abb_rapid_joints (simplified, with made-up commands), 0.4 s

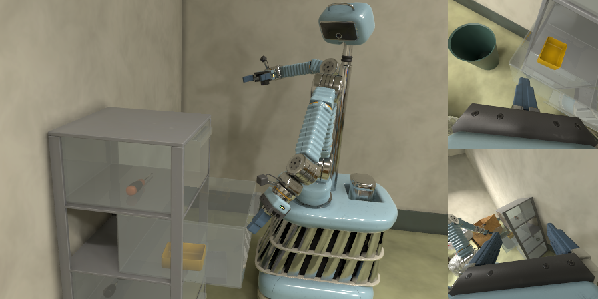R joints 5 -17 -29 108 60 89 87, 364 -308 944, 50 86 -7, 84 -50 -19, 94. L joints 83 -1 5 116 51 36 80, 259 638 626, 57 20 -80, 34 -94 0, 0. Torso joints 251. Camera 198 1678 1175, 14 -95 -29, -99 -16 4
T_ROB_R: MoveAbsJ [4.7,-17.4,-29.3,108.4,60.4,88.9,87.2], v10, fine, tool0;
T_ROB_R: g_MoveTo 94.0;
T_ROB_L: MoveAbsJ [83.0,-0.7,5.2,116.1,51.4,36.0,80.2], v10, fine, tool0;
T_ROB_L: g_MoveTo 0.0;
Set_torso [250.5];

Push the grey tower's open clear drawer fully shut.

T_ROB_L: MoveAbsJ [75.0,4.3,10.4,112.9,56.9,26.0,82.4], v300, fine, tool0;
